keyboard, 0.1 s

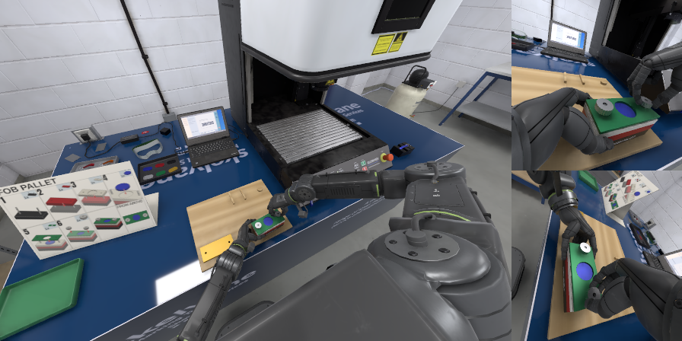R 91 638 346, 10 99 -2, -97 11 20, 17, tips 13 24 104, 20 53 104, 4 54 104, -8 34 52, -17 34 47. L 13 683 301, 75 55 37, 44 0 -90, 51, tips 13 -9 104, 20 -73 105, 6 -72 105, -8 -36 48, -18 -35 43. Base. Head -26 47. Camera 722, 0 73 68, 100 0 0

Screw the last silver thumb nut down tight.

R> d1 f1 e12 x15 thumb -2 -6 3 index 0 3 1 middle 0 2 2 ring 0 0 -2 little 0 0 -2 L> x15 thumb -1 9 4 index 0 -5 1 middle 0 -4 2 little 0 0 -1
